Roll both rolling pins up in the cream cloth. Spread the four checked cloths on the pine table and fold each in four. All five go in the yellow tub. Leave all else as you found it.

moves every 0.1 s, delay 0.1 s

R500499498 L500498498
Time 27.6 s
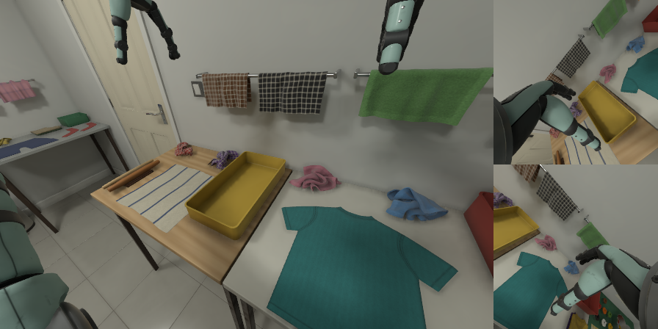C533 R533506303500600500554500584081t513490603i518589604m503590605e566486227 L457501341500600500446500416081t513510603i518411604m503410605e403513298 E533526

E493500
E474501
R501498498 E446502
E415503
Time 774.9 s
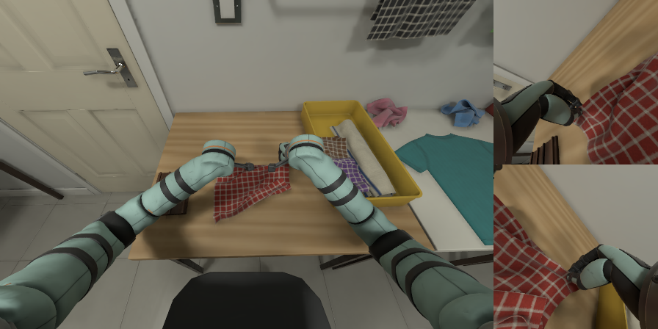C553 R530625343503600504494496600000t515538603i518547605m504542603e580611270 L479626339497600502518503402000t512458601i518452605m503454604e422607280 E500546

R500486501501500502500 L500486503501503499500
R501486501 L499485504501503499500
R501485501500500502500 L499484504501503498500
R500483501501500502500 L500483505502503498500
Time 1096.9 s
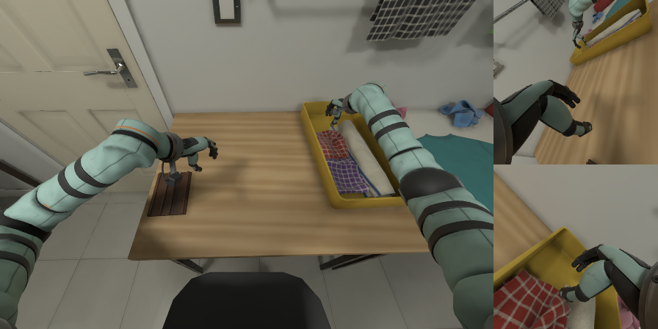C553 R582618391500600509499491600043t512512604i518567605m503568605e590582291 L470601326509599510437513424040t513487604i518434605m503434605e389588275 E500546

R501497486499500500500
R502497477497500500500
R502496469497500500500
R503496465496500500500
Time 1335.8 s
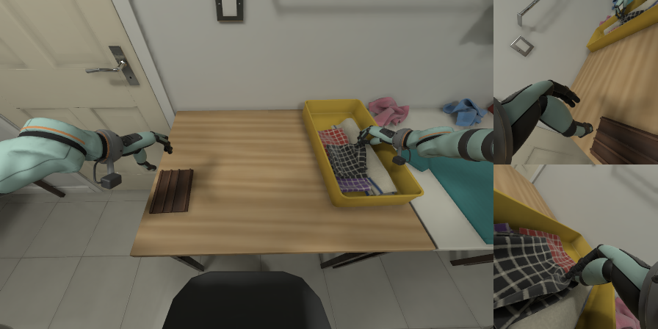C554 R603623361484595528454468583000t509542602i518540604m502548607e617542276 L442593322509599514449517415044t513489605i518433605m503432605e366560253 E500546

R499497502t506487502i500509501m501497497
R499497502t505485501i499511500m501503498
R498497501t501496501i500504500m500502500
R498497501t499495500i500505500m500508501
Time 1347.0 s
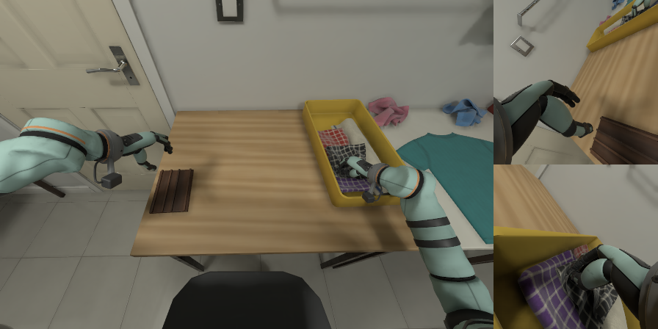C554 R581631335491596526467472590000t512544599i518546605m502545604e603612233 L442594322509599515449517415044t513489605i518433605m503432605e366560254 E500546

hold
hold
Ri498479489
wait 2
Rt504520488
R499498499
R498497499
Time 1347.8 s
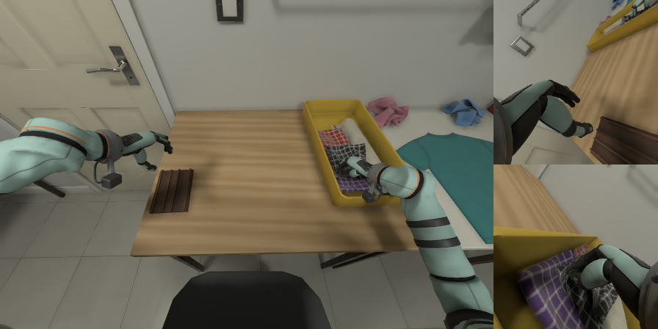C554 R581631335491596526467472590000t513543600i518546605m505546605e603612233 L442594322509599515449517415044t513489605i518433605m503432605e366560254 E500546

R497497499
R495497499
R494497498
R494497498
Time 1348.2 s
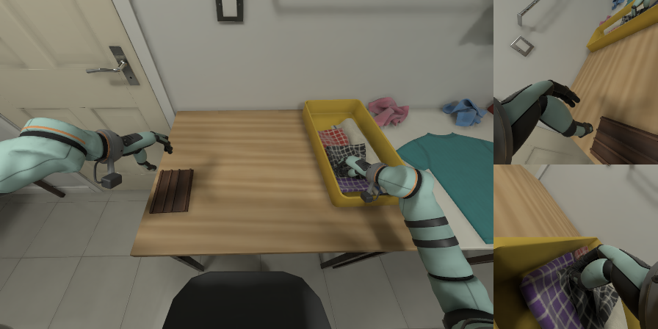C554 R579630335491596526467472590000t513543600i518546605m505546605e603612234 L442594322509599515449517415044t513489605i518433605m503432605e366560254 E500546

R494498499
R494499499
R494499499
R493499499500499500500
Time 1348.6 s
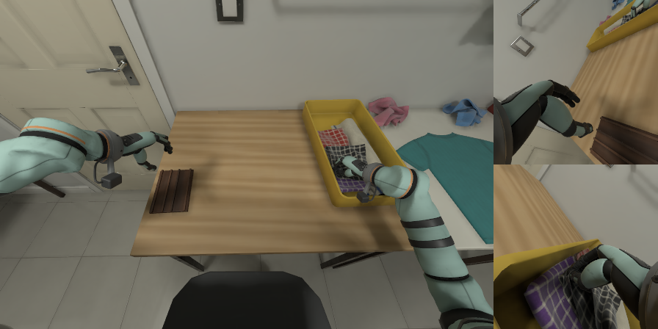C554 R576630335491596526467472590000t513543600i518546605m505546605e602613234 L442594322509599514449517415044t513489605i518433605m503432605e366560254 E500546

R494499498
R496500498500499500500
R497500499
hold
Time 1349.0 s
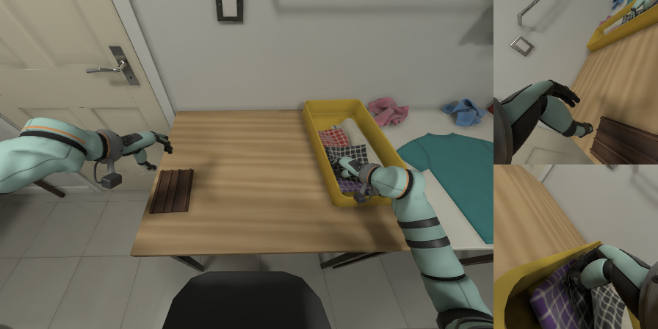C554 R574631335490596526466473590000t513543600i518546605m505546605e601614234 L442594322509599515449517415044t513489605i518433605m503432605e366560254 E500546

hold
R500498498
R501498497t503515492i498482491m499492495
Rt501501500i499492497m499497498
R501498498t500488504i499501500m499503500
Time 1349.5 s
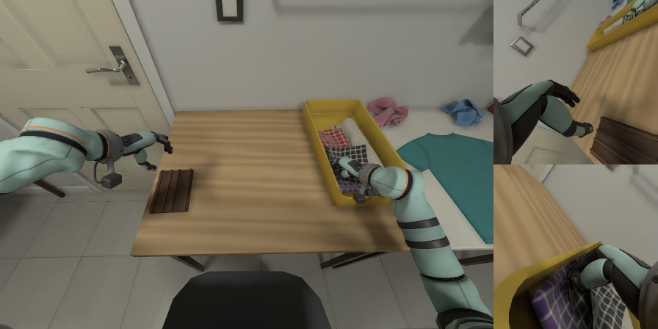C554 R574631334490596526466473590000t513543600i518546605m505546605e601614234 L442594322509599514449517415044t513489605i518433605m503432605e366560254 E500546

R501498497t500484504i499505500m499505500
Rt501483505i499504500
R500498498t501484503i500506500m500506500
R501498497t500494501i500503500m500503500
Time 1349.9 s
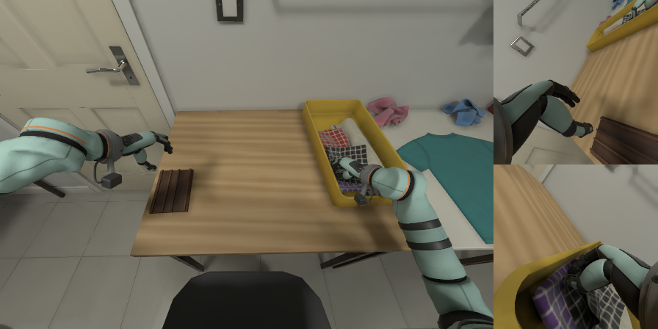C554 R574630334490596526466472590006t512531604i518550605m503550605e601614233 L442594322509599515449517415044t513489605i518433605m503432605e366560254 E500546

R501498496t500497500i500504500m500504500
R501498496i500502500m500502500
R501498496t500498499i500504500m500504500
R501497495i500502500m500502500
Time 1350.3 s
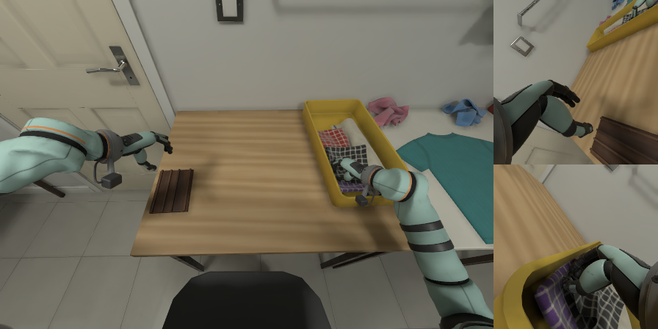C554 R574630333490596526466473590017t513524605i518553605m503554605e602613232 L442594322509599514449517415044t513489605i518433605m503432605e366560254 E500546

R501497495t500496500i500504500m500504500
R502497496t500497500
R502495497t500496500i500504500m500504500
R501492497
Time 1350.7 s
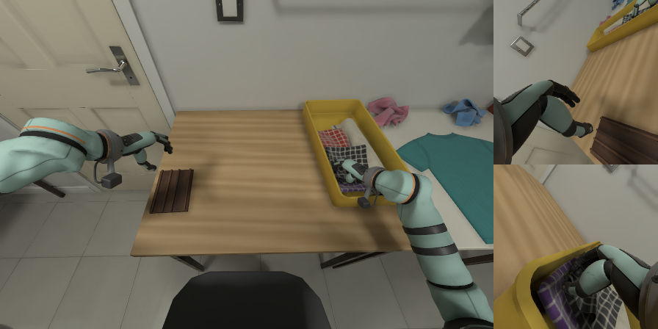C554 R575629331490596526466472590024t513521604i518558605m503558605e602613231 L442594322509599515449517415044t513489605i518433605m503432605e366560254 E500546

R501491496t500497500i500503500m500503500
R502492496
Rm500501500
hold
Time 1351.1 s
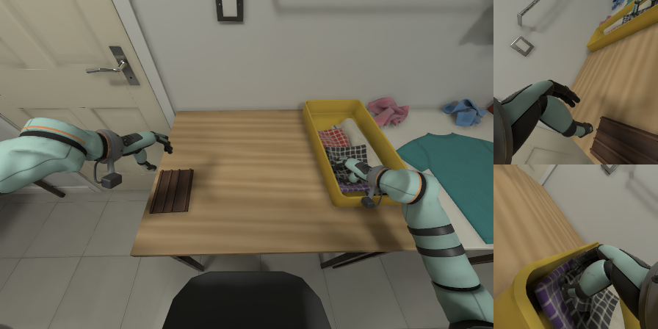C554 R575627330490596526465473590031t513518604i518561605m503561605e604612230 L442594323509599515449517415044t513489605i518433605m503432605e366560254 E500546

R500498499
hold
R501497500t500499500i500501500m500501500
R503492502499500499500
R506485505497500499500t500498500i500502500m500502500
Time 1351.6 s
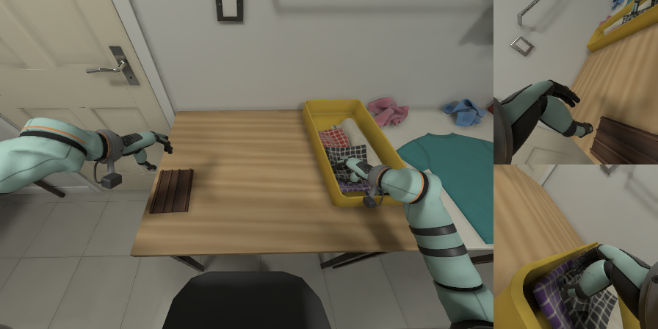C554 R576626330491596525465473590032t512517604i518562605m503562605e604612230 L442594323509599515449517415044t513489605i518433605m503432605e366560254 E500546

R509479508495500498500t500498500
R512475509493500497500t500497500i500503500m500503500
R515473509492500497500i500502500m500502500
R516474509492500497500t500497500i500502500m500502500
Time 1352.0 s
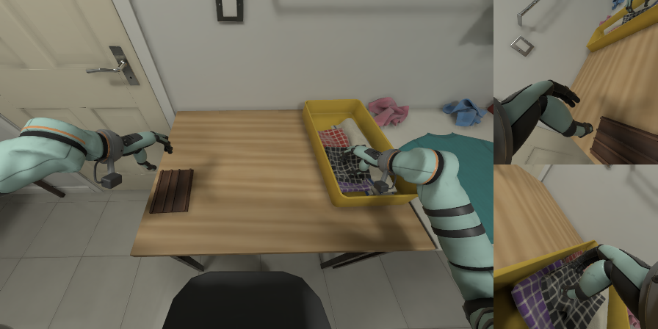C554 R580617333494598517465482592037t512515604i518564605m503564605e610605239 L442594323509599515449517415044t513489605i518433605m503432605e366560254 E500546

R517475509492500497500
R518475509492500497500t500498500i500502500m500502500
R520476509492500496500
R520478508491500496500t500498500i500502500m500502500
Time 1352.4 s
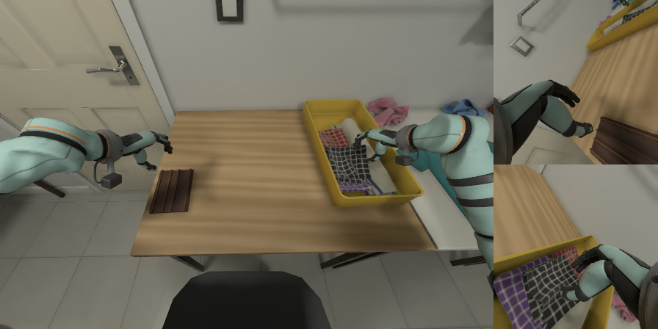C554 R588606337499600504464496593041t512512604i518566605m503566605e617593249 L442594322509599515449517415044t513489605i518433605m503432605e366560254 E500546

R517482506493500497500
R513487504495500498500
R507492501
hold
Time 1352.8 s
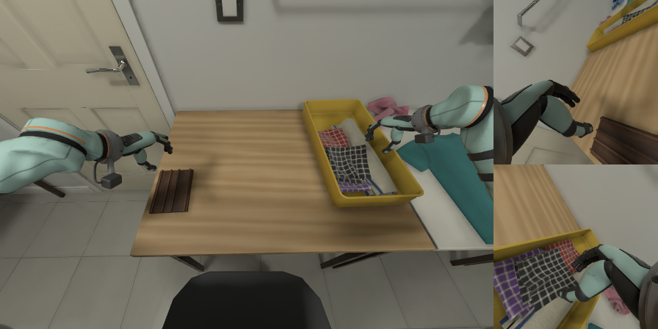C554 R595600340502600494464507593044t512511604i518567605m503568605e621582256 L442594322509599514449517415044t513489605i518433605m503432605e366560254 E500546

R500498499
hold
R500498498t501497500i500503500m500502500 Lt500502500i500497500m500498500
R500495494501500500500m500503500 L499497498t500503500
R501492489502499501500m500502500 L499496496t500502500i500498500
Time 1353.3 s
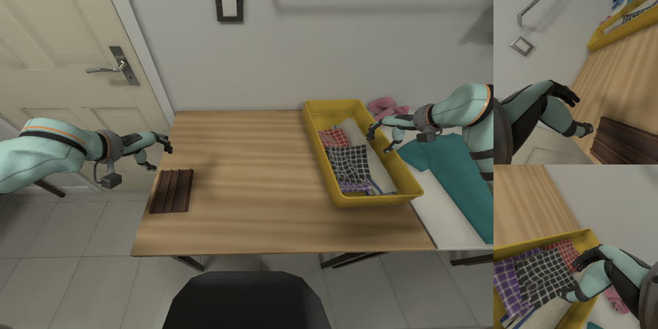C554 R596599339503600494464506593046t512510604i518569605m503569605e621581256 L442593322509599514449517415046t513490605i518431605m503431605e366560254 E500546

R501491486502499501500t500496500i500504500m500504500 L499496495t500504500i500496500m500496500
R501490486502499501500t500498500i500502500m500502500 L499496495t500502500i500498500m500498500
R501490487503498501500t500495500i500505500m500505500 L499496496t500506500i500494500m500494500
R502491487503498501500t500498500i500502500m500502500 L499496496t500503500i500498500m500498500
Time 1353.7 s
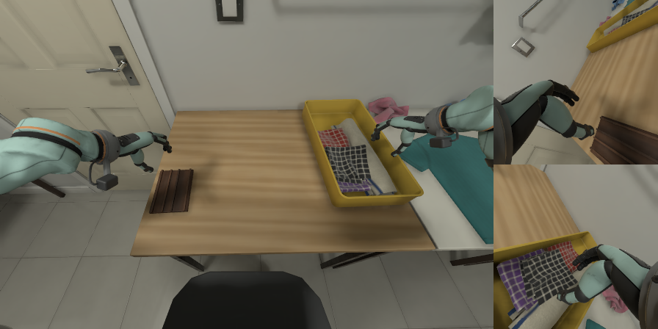C554 R596595334501600498462502593053t513507604i518572605m503572605e623581251 L442592321509599515449517415052t513493605i518428605m503428605e366559253 E500546

R502490487502499501500t500494500i500506500m500506500 L499496496t500507500i500494500m500494500
R501490487502499501500t500498500i500502500m500502500 L499496496t500503500i500498500m500497500
R501490487502499501500t500493500i500506500m500507500 L499495496t500506500i500494500m500493500
R501490487502499502500t500498500i500502500m500502500 L499495496t500503500i500497500m500497500
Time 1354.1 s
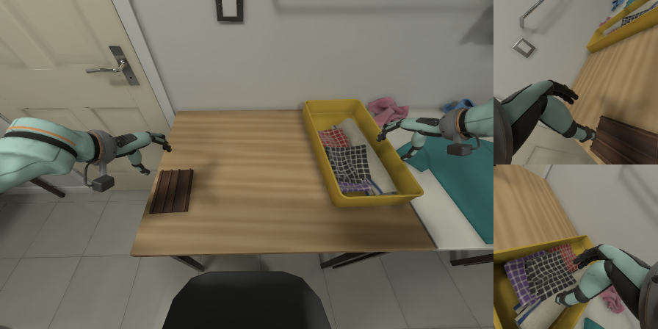C554 R597592329500600502460498592062t513502604i518577605m503577605e625582246 L442591320508599515449517415063t513498605i518423606m503423606e365557251 E500546

R501490487503499502500t500493500i500507500m500507500 L498496496t500506500i500493500m500494500
R501491487503499501500t500498500i500502500m500502500 L498496496t500503500i500497500m500497500
R501491487502499501500t500493500i500506500m500507500 L499496496t500506499i500494499m500494499
R502490487502499501500t500497500i500502500m500503500 L499496496t500503500i500497500m500496500
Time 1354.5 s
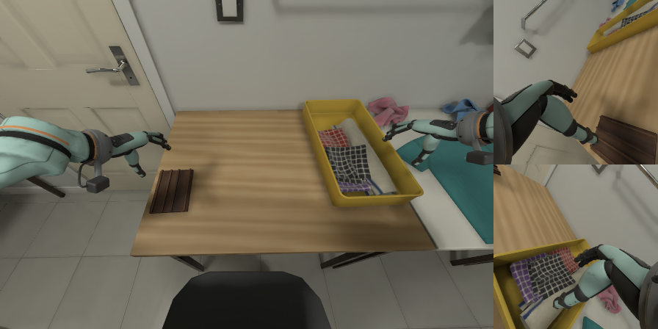C554 R597588324498600506459493591073t513496604i518583605m503582605e625583241 L441590318509599515449517415074t512504605i518417606m503417606e365554250 E500546

R502490487502499501500t500493499i500506499m500507500 L499496496t500506499i500494499m500494500
R501491488502499501500 L499496496
R500494492
hold
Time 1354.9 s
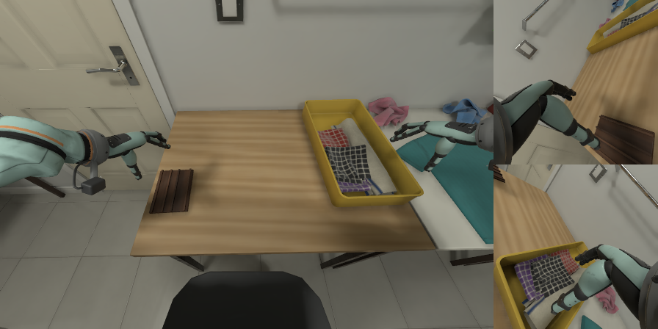C554 R598585319496599509458490590081t513490603i518587605m503589605e626583236 L441588317509599515449517415081t512510604i518412605m503411606e364552249 E500546

hold
hold
hold
hold
L498498498
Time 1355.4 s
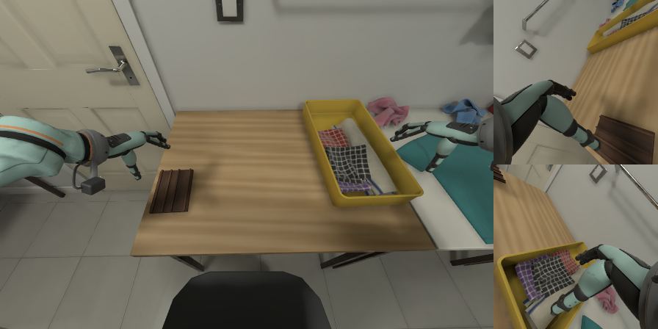C554 R598585319496600509458490590081t512489603i518588605m503589605e626583236 L441588317509599514449517415081t512510603i518412605m503411605e364552249 E500546

hold
L499499499
hold
hold
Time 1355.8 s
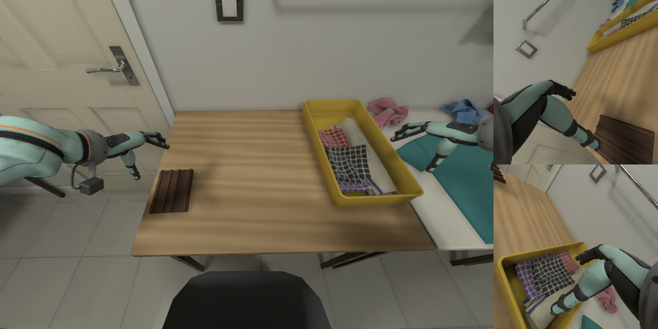C554 R598585319496600509458490590081t512489603i518588605m503589605e626583236 L440588317509599515449517415081t512510603i518412605m503411605e364551248 E500546

hold
hold
hold
hold
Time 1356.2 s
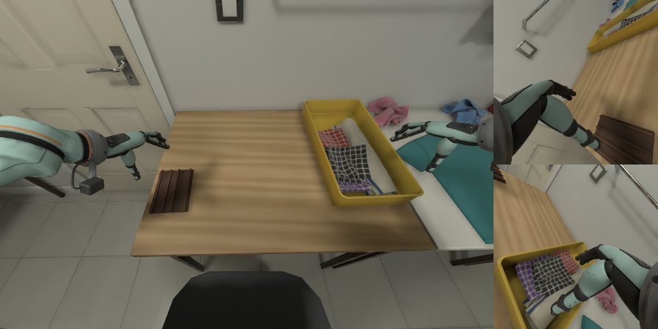C554 R598585319496600509458490590081t512489603i518588605m503589605e626583236 L440588317509599515449517415081t512510603i518412605m503411605e364551248 E500546

hold
hold
hold
hold
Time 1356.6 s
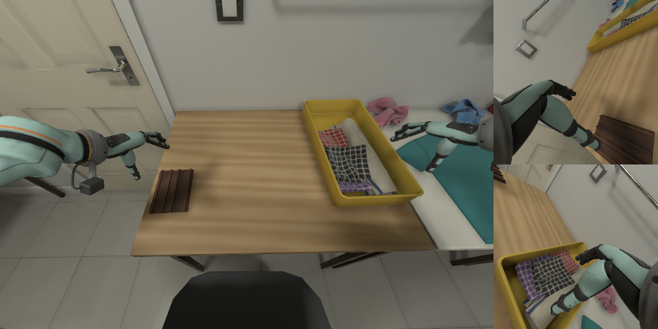C554 R598585319496600509458490590081t512489603i518588605m503589605e626583236 L440588317509599515449517415081t512510603i518412605m503411605e364551248 E500546

done
